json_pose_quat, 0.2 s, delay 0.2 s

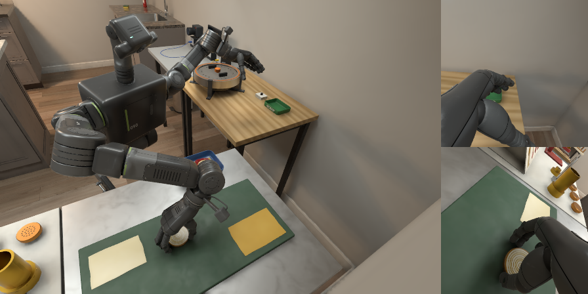R 561 -242 28, 8 -5 -100, -40 -91 1, 54, tips 15 13 124, 24 81 125, 6 81 125, -10 40 66, -21 39 60. L 374 412 280, 74 -7 -67, -19 -98 -11, 96, tips 15 12 123, 21 -106 124, 4 -106 125, -13 -107 122, -28 -104 102. Base. Camera 800 -429 643, -42 63 -65, 80 60 6
{"right": {"position": [0.561, -0.242, 0.028], "rotation": [0.015, 0.977, -0.206, 0.043], "gripper": 0.054, "thumb": [0.015, 0.013, 0.124], "index": [0.024, 0.081, 0.125], "middle": [0.006, 0.081, 0.125], "ring": [-0.010, 0.040, 0.066], "little": [-0.021, 0.039, 0.060]}, "left": {"position": [0.374, 0.412, 0.280], "rotation": [0.013, -0.907, 0.110, -0.406], "gripper": 0.096, "thumb": [0.015, 0.012, 0.123], "index": [0.021, -0.106, 0.124], "middle": [0.004, -0.106, 0.125], "ring": [-0.013, -0.107, 0.122], "little": [-0.028, -0.104, 0.102]}, "base": [0.000, 0.000, 0.000]}

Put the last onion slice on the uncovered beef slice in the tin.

{"right": {"position": [0.515, -0.184, 0.028], "rotation": [0.014, 0.978, -0.206, 0.041], "thumb": [0.015, 0.012, 0.124], "ring": [-0.010, 0.040, 0.065], "little": [-0.021, 0.039, 0.059]}, "left": {"position": [0.374, 0.413, 0.280]}}
